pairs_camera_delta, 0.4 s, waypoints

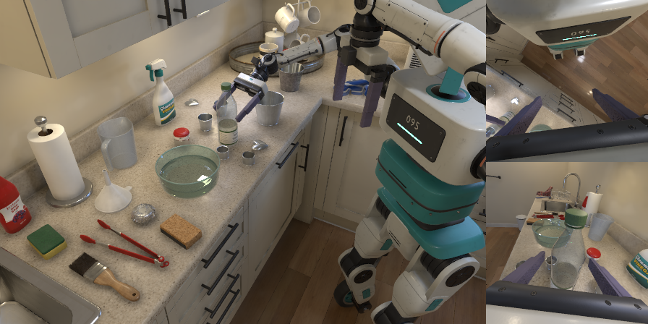R -58 -184 1339, -62 75 -22, -71 -42 56, 110. L 272 -136 911, 1 79 61, 28 59 -76, 128. Camera 807, -1 -79 -61

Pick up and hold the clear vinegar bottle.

R: position x=-16 y=+17 z=-3 rotation rx=+0.0 ry=+0.1 rz=+0.2 | L: position x=+0 y=+0 z=+0
